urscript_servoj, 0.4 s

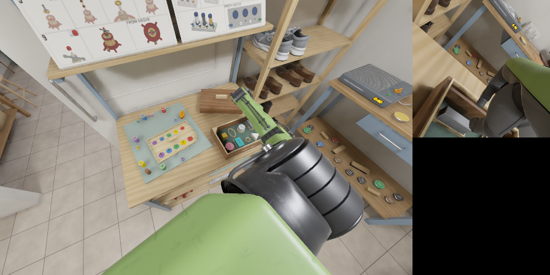R joints 14 42 71 -100 84, 376 -586 952, -22 -1 -98, -24 -97 6, 9, tips 15 30 124, 16 64 126, 6 43 74, -10 40 66. Torso joints 858. Base. Camera 106 -41 1599, 43 -31 -85, -59 -81 0
servoj([0.2381, 0.7397, 1.2408, -1.7485, 1.4669])
rq_move(232)
set_thumb([0.015, 0.030, 0.124])
set_index([0.016, 0.064, 0.126])
set_middle([0.006, 0.043, 0.074])
set_ring([-0.010, 0.040, 0.066])
set_torso([0.858])
set_base([0.000, 0.000, 0.0000])

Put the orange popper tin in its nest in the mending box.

servoj([0.2399, 0.7446, 1.2365, -1.7119, 1.4000])
rq_move(180)
set_thumb([0.014, 0.013, 0.124])
set_index([0.015, 0.080, 0.125])
set_middle([0.006, 0.043, 0.075])
set_base([0.000, 0.000, 0.0001])
